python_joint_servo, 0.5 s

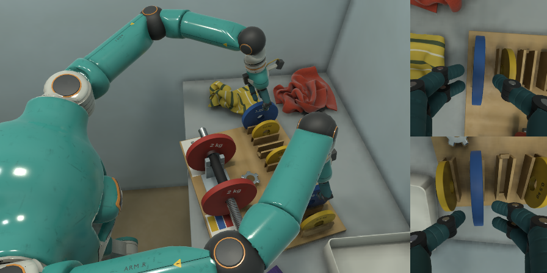R joints 119 30 -77 57 87 -82 -47, 660 3 151, 25 5 -97, -19 98 0, 33, tips 0 -25 145, 12 24 147, -12 25 147. L joints 104 77 -69 91 -93 84 -41, 602 326 148, 24 5 -97, 18 -98 0, 34, tips 0 26 145, 12 -26 146, -12 -25 146. Torso joints 406. Base. Camera 349 -384 826, 7 65 -76, 99 -12 -1
right.servo_j([2.083, 0.528, -1.339, 1.001, 1.523, -1.439, -0.826])
right.gripper.move(0.033)
right.move_thumb(0.000, -0.025, 0.145)
right.move_index(0.012, 0.024, 0.147)
right.move_middle(-0.012, 0.025, 0.147)
left.servo_j([1.807, 1.352, -1.212, 1.588, -1.618, 1.458, -0.718])
left.gripper.move(0.034)
left.move_thumb(0.000, 0.026, 0.145)
left.move_index(0.012, -0.026, 0.146)
left.move_middle(-0.012, -0.025, 0.146)
torso.move(0.406)
base.move(0.000, 0.000, 0.000)

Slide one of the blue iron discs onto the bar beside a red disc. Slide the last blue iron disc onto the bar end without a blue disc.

right.servo_j([2.051, 0.533, -1.384, 1.033, 1.519, -1.378, -0.802])
right.gripper.move(0.015)
right.move_thumb(0.000, -0.016, 0.145)
right.move_index(0.012, 0.013, 0.147)
right.move_middle(-0.012, 0.016, 0.147)
left.servo_j([1.755, 1.344, -1.224, 1.603, -1.652, 1.400, -0.701])
left.gripper.move(0.020)
left.move_thumb(0.000, 0.019, 0.145)
left.move_index(0.012, -0.018, 0.146)
left.move_middle(-0.012, -0.016, 0.146)
